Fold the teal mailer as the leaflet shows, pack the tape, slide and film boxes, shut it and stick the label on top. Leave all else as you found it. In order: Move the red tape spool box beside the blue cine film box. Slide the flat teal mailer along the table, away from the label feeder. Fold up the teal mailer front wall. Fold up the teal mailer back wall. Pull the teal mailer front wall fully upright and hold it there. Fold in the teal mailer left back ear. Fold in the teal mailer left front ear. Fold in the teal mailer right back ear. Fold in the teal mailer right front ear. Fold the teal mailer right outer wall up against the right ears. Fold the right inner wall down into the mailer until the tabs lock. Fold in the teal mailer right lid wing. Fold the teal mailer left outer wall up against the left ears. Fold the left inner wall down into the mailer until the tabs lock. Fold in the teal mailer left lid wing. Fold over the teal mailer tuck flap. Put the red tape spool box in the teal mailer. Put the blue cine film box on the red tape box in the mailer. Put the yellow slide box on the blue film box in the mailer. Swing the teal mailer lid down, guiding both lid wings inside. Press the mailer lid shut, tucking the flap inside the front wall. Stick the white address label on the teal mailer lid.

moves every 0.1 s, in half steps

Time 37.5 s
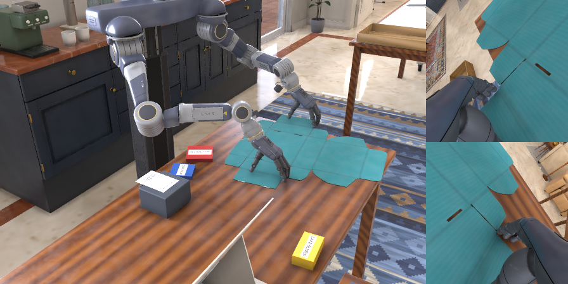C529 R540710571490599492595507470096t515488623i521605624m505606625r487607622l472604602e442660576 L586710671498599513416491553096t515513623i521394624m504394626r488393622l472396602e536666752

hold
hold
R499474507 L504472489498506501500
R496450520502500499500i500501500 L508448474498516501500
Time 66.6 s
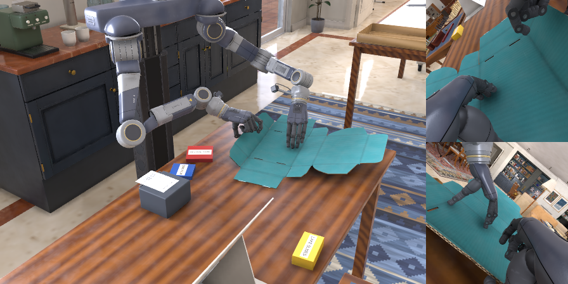C529 R530702624540591488587458474035t516511612i516578610m506543574r490540566l479539559e422683594 L569711633498600496525505597096t515513623i521394624m504394626r488393622l472396602e551665730

R518484477i500496496 Lt500495502
R524488480t499502500i499501501 Lm497494500
R530492480t499508499i500497500m500500499r500500499l500500499
R534496478t499517497i501489497m500500497r500500497l500500498
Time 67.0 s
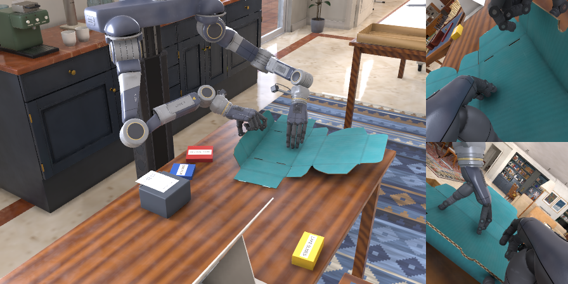C529 R534698621541591488587458474033t517512612i516575608m506543574r490540566l479539559e425682592 L569711633498600496525504597096t514513623i521394624m504394625r488393622l472396602e551665730

R538500478502498499500t501526495i503483494l501500497
R540504477t500523495i502486495m500500497r500500497
R543508478499494498500t501516491i501491497m501500497r500500497l501501498e524482480 Lt501494502m498494501
R542514481498492496500t501491496i498513504m500500502r500500502l500500502e521482479
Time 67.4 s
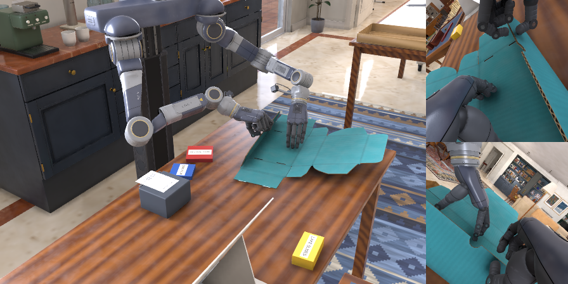C529 R541698618542590489587457476005t517531607i519559603m506543570r490540562l479540556e430679590 L569711633498600496525504597096t515513623i521394624m504394625r488393622l472396602e551664730

R538520483498490496500t500485499m500499503r500500502l500499503
R535524484500490496500t500484500m500499503 Lt501494502
R530528484501490497500t499490500m500501502r500500502l500500502
R525532487499490498500
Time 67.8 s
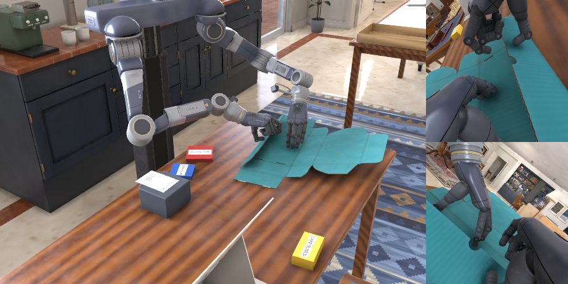C529 R548702615545589492587454484028t517516607i517574607m506543574r490540565l479539559e432677587 L569711633498600496525504597096t515512623i521394624m504394625r488393622l472396602e551665730

R520534491499492498500m500501501
R517536490501494497500t500498498 Lm498493501
R517542490501494497500 Lt502494502
R519548489499496498500t502499498
